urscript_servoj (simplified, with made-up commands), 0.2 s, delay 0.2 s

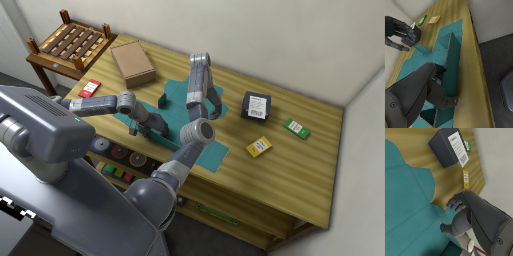R joints -3 81 -53 22 30 -113 83, 604 -160 92, -41 17 -90, 21 -94 -27, 48, tips 15 15 125, 21 79 126, 4 78 125, -12 79 122, -27 81 109. L joints 31 55 -82 99 55 -71 3, 432 -1 21, -6 10 -99, -49 86 11, 53, tips 15 -13 124, 21 -81 125, 4 -80 125, -12 -81 122, -27 -83 109. Torso joints 543. Base. Camera -66 -346 1053, 50 18 -85, 43 -90 7
right: servoj([-0.0498, 1.4053, -0.9164, 0.3838, 0.5298, -1.9801, 1.4439])
right: rq_move(127)
right: set_thumb([0.015, 0.015, 0.125])
right: set_index([0.021, 0.079, 0.126])
right: set_middle([0.004, 0.078, 0.125])
right: set_ring([-0.012, 0.079, 0.122])
right: set_little([-0.027, 0.081, 0.109])
left: servoj([0.5331, 0.9622, -1.4375, 1.7350, 0.9552, -1.2419, 0.0512])
left: rq_move(113)
left: set_thumb([0.015, -0.013, 0.124])
left: set_index([0.021, -0.081, 0.125])
left: set_middle([0.004, -0.080, 0.125])
left: set_ring([-0.012, -0.081, 0.122])
left: set_little([-0.027, -0.083, 0.109])
set_torso([0.543])
set_base([0.000, 0.000, 0.0000])

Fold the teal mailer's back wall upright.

right: servoj([-0.0677, 1.4150, -0.9128, 0.3268, 0.5279, -1.9618, 1.4485])
right: set_thumb([0.015, 0.015, 0.124])
right: set_index([0.021, 0.078, 0.125])
right: set_ring([-0.012, 0.078, 0.122])
left: servoj([0.5267, 0.9632, -1.4453, 1.7207, 0.9601, -1.2516, 0.0443])
left: rq_move(118)
left: set_thumb([0.014, -0.013, 0.124])
left: set_index([0.022, -0.079, 0.126])
left: set_middle([0.004, -0.081, 0.125])
set_base([0.000, 0.000, 0.0002])
